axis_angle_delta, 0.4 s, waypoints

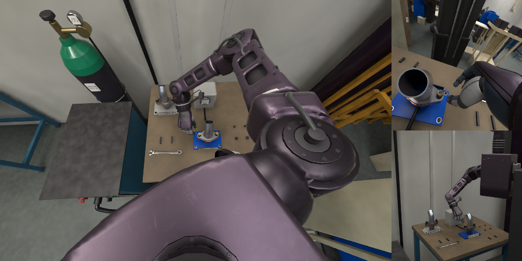R 336 -173 129, -23 -26 -94, -75 66 0, 12, tips 12 22 105, 13 56 105, 6 36 62, -8 33 55, -18 33 50. Base. Head -32 66. Camera 102 -34 735, 34 -22 -91, -53 -85 0

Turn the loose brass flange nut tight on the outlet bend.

position: -1.3 -1.6 -1.9; rotation: 0.04 0.14 0.99 0.5; gripper: 0.0; thumb: 0.3 2.6 -0.8; index: 0.3 -2.4 -0.9; middle: 0.0 0.0 -0.2; ring: 0.0 0.0 -0.1; little: 0.0 0.0 -0.1
base: 0.0 0.0 0.0
head: 0.1 0.0
